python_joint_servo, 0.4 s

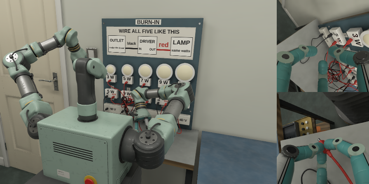R joints 108 13 -109 93 -99 134 161, 372 -105 74, -50 -38 -78, 54 56 -62, 4, tips 0 -6 143, 12 4 144, -11 4 145. L joints 152 51 -113 93 -107 108 5, 501 333 374, 55 0 -83, 83 1 55, 23, tips 0 20 146, 17 -10 146, -16 -9 146. Torso joints 198. Base. Camera -505 -367 583, 91 32 -28, 34 -94 2
right.servo_j([1.883, 0.228, -1.909, 1.625, -1.723, 2.332, 2.818])
right.gripper.move(0.004)
right.move_thumb(0.000, -0.006, 0.143)
right.move_index(0.012, 0.004, 0.144)
right.move_middle(-0.011, 0.004, 0.145)
left.servo_j([2.649, 0.882, -1.970, 1.621, -1.871, 1.880, 0.080])
left.gripper.move(0.023)
left.move_thumb(0.000, 0.020, 0.146)
left.move_index(0.017, -0.010, 0.146)
left.move_middle(-0.016, -0.009, 0.146)
torso.move(0.198)
base.move(0.000, 0.000, 0.000)

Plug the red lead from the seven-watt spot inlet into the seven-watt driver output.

right.servo_j([2.067, 0.415, -1.877, 1.865, -1.817, 2.189, 2.403])
right.move_thumb(0.000, 0.004, 0.137)
right.move_index(-0.012, -0.004, 0.129)
right.move_middle(0.013, -0.005, 0.129)
left.move_thumb(0.000, 0.019, 0.146)
left.move_index(0.017, -0.010, 0.147)
